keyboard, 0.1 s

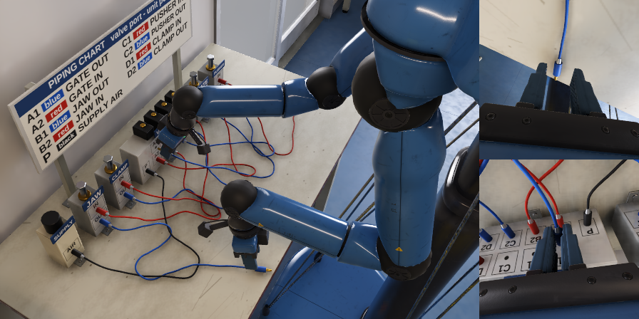R -152 933 832, -30 94 17, -49 0 -87, 12. L 69 970 542, 17 98 -3, 14 0 99, 34. Base. Camera 1030, 3 76 65, 100 -4 0

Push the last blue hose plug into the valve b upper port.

R> a2 w1 x5 L> d1 f1
